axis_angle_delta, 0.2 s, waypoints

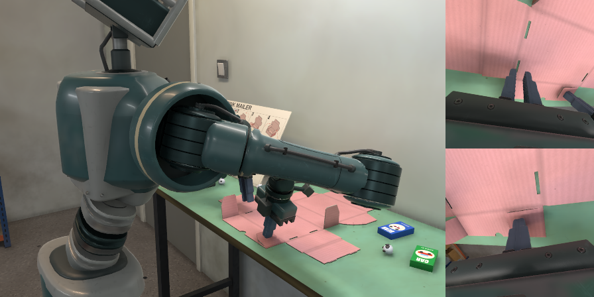R 383 -44 21, 3 31 -95, -5 -95 -31, 0. L 451 126 50, 1 -20 -98, -3 -98 20, 14. Base. Camera -277 -779 504, 56 79 -25, 82 -58 -1

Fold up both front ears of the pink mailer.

right position: -0.1 -0.1 -0.5; rotation: -0.42 0.88 0.21 0.2
left position: -2.3 3.1 0.3; rotation: -0.98 0.20 -0.06 8.1; gripper: 0.1
base: 0.0 0.0 0.0
